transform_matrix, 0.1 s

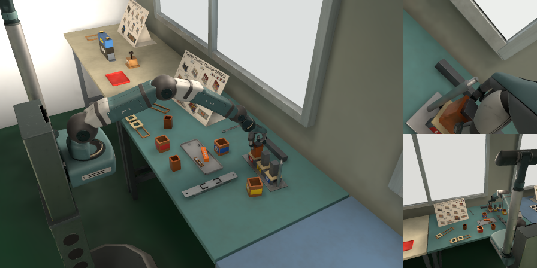R 789 -149 943, -1 -8 -100, 99 -11 0, 23, tips 15 20 124, 15 72 125, 6 45 63. Base. Camera -96 -1201 1994, 39 71 -59, 87 -49 -1
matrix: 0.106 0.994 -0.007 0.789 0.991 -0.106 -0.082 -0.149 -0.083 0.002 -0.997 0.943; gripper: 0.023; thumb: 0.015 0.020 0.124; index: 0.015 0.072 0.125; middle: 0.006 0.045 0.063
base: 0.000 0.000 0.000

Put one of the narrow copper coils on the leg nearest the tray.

matrix: 0.107 0.994 -0.007 0.789 0.991 -0.107 -0.084 -0.149 -0.084 0.002 -0.996 0.943; gripper: 0.010; thumb: 0.016 0.020 0.124; index: 0.015 0.071 0.125
base: 0.000 0.000 0.001
